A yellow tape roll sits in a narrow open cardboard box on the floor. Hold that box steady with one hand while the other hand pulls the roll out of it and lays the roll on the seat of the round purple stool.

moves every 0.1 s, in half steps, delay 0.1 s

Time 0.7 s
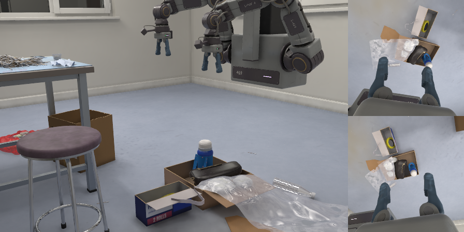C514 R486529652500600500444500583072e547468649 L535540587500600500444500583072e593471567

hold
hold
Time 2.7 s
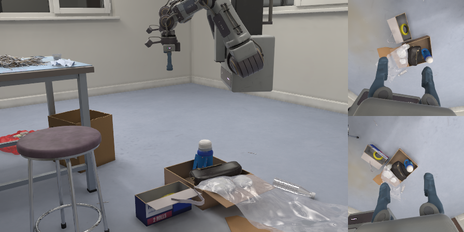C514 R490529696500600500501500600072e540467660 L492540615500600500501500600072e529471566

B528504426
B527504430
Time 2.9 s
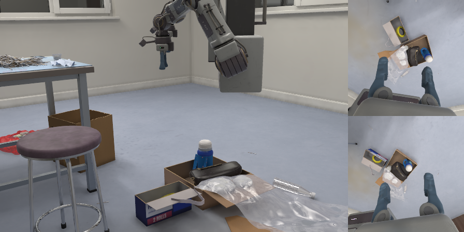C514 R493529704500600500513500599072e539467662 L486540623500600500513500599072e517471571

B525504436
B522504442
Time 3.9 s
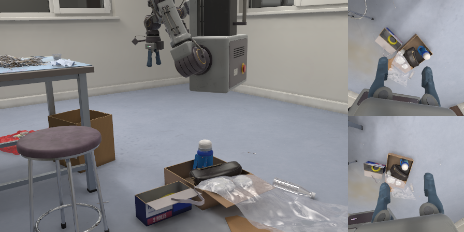C514 R507529723500600500543500590072e538467669 L476540648500600500543500590072e489471588

hold
hold
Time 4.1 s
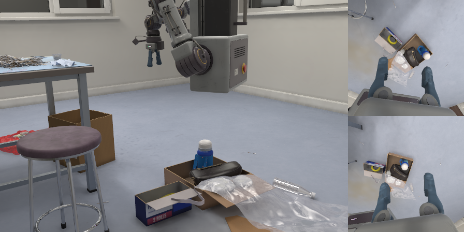C514 R508529723500600500543500590072e538467669 L477540648500600500542500591072e489471588

hold
hold
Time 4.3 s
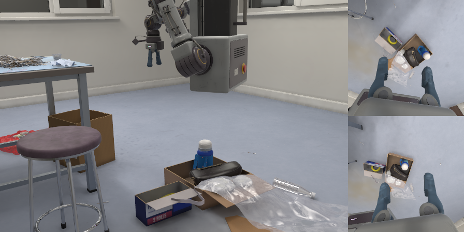C514 R508529723500600500543500590072e538467669 L476540648500600500542500591072e489471588

hold
Re509496501
Re518494502
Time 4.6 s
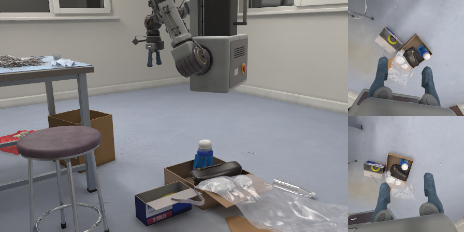C514 R508529723500600500543500590072e538467669 L476540648500600500542500591072e489471588

R499504494500500500460 L498504499500500500476
R496520483498502499460 L497518493498502499500
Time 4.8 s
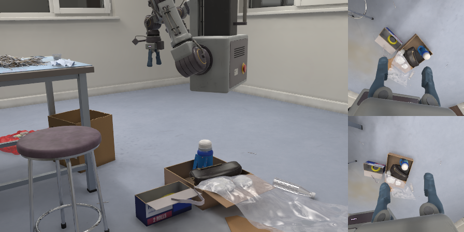C514 R508529723500600500543500590072e539467669 L476540648500600500542500591072e489471588

R492538467498506499460 L491536487497504498500
R488554452497508498460 L488550481497506498500
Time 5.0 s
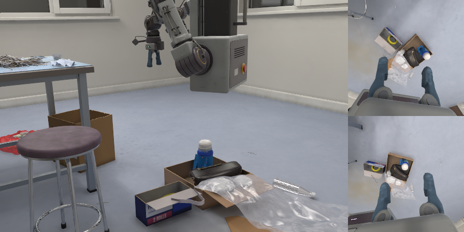C514 R507530722500600500543500590068e540467669 L476541648500600500543500590071e489471588

R485566441496508500466 L486562477497506498500
R484580428496510500500e492506471 L485576472495508497500
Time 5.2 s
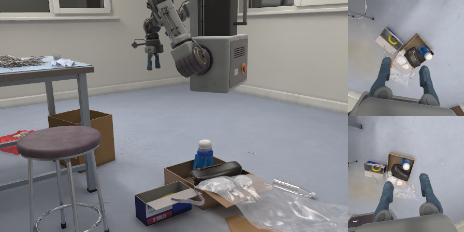C514 R506534719501600499545500589052e538467666 L475545647501600499544501590056e487472588

R483592421494512498500e502500482 L482590468493510496500
R485598415494514498500e503498492 L482598465492510497500
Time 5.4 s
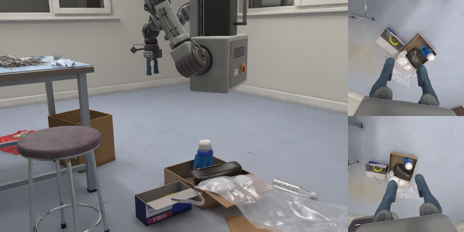C514 R505541713501600498547502588034e537468664 L474551644502600497546502589048e484474588

R483602414494514498500e500498507 L483602463492512497500
R484602412494514498500e497500524 L483604463493512496500
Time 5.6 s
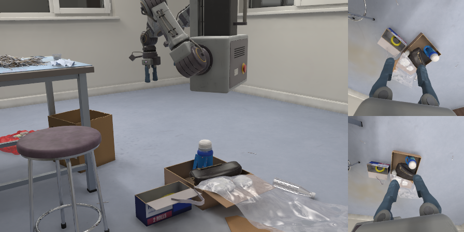C514 R504547708501600496550503587031e537468663 L473557642503600496548503588048e481476590

R486604413494514498500e487504536 L484606462492512495500
R488602414492514497500e474510545 L486606463492512495500
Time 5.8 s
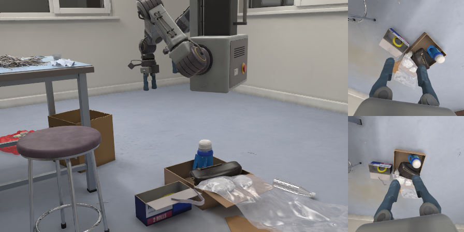C514 R502558699502600494554504584026e536468664 L471568638504600492552505585048e477479592

R488604414494514498500e456520541 L488606462490512496500
R488604414492516497500e443530542 L490604463490512496500
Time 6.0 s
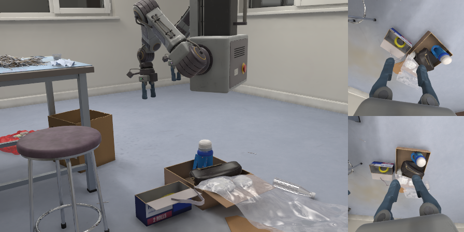C514 R501567692502600492558505581026e535469667 L470577635505599490555506584048e474483594

R491606414494516498500e430542536 L490604463492512497500
R492606415491516499500e423554539 L492604464493514496500
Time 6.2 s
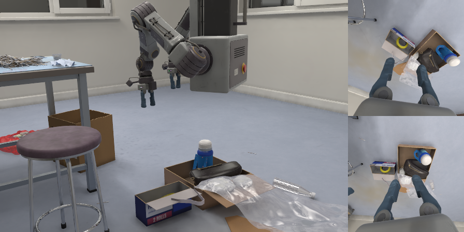C514 R500576685503600491561506579026e530471671 L469586632506599487558508581048e471488597

R494608416491516499500e419566532 L493606462492514495500
R493608418491516499500e416578525 L497606463492514495500
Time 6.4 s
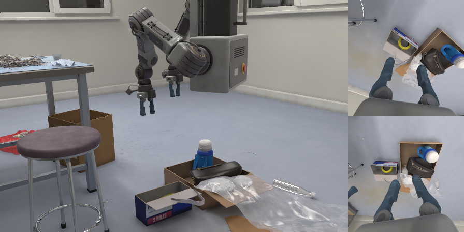C514 R499585678503599489565507576026e524475674 L468595629506599484561509579048e468493600

R495610419491516499500e418590522 L499606464492512497500
R499612419494514498500e421600524 L501606465494510498500
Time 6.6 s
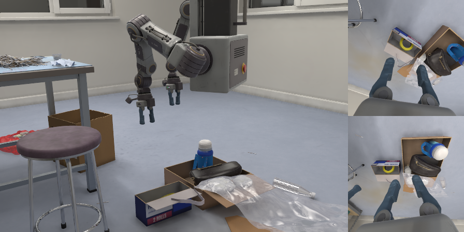C514 R498592672503599487567508574026e517481676 L467602627507598482563509577048e466500602

R501614420496512500500e426612520 L503606464495508497500
R502614421496510500500e434622522 L505606465497506498500
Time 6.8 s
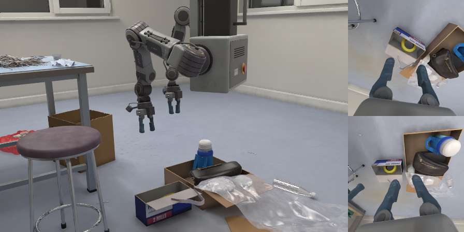C514 R498601666503599484570509570026e510489678 L467611624508598479566511574048e464506605

R503614424496510500500e443632519 L506606464497506498500
R506614426496510500500e455640519 L510606466497506498500
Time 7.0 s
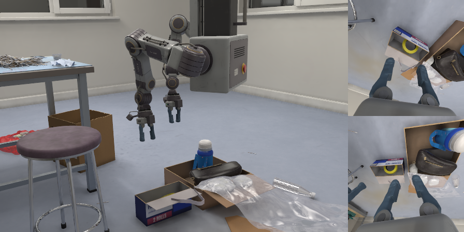C514 R498610659503599483573509568026e504499680 L468620621508597477568511573048e463514607

R510616428496510500500e468648510 L514606466497506498500
R516618430496510500500 L516606467496506500500
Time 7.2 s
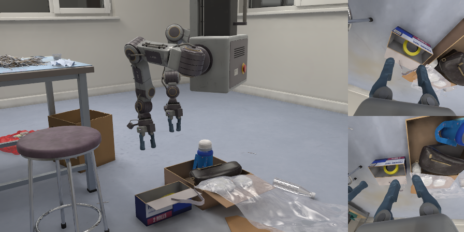C514 R498622651503598481575510565026e500511681 L468631617509597476569511571048e462521608

R519618432496508500500e494648498 L519606467496506500500
R521618433496508500500e508650498 L523604467497506498500
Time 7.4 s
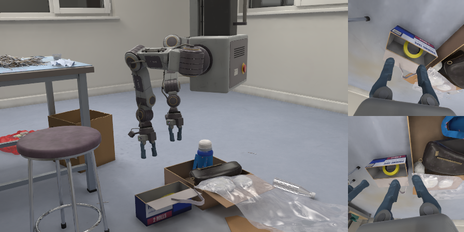C514 R499630647503598480576510564026e497523681 L469638615509596475570512570048e463530609

R524618439497510501500e521648489 L525600468497506498500
R527616446497510501500e530634479 L525594471497506498500
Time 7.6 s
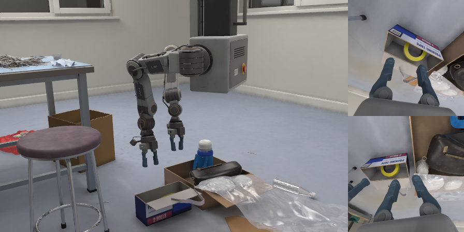C514 R500639641503598479578511562026e497535681 L470647612509596473572513569048e464538609

R528606452497508501500e537618478 L523584474497506498500
R526590459497506501500e538598477 L523568479498506499500
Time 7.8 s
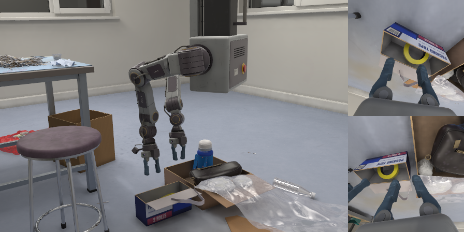C514 R503652634502597478580511559026e499547679 L473657609509595472573513567048e466546609

R521568471498506499500 L517550485
R512540484 L510530492
